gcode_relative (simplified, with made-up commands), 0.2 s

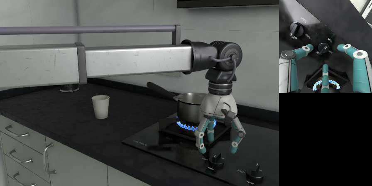R 742 555 68, 0 0 -100, -99 15 0, 75, tips 0 -46 147, 39 22 147, -39 22 147. Camera 789 -128 400, -36 89 -27, 93 37 -1

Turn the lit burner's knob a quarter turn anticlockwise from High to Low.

G91 G1 X-0.1 Y0.1 Z19.5 A0.0 B0.0 C0.0 S80.0
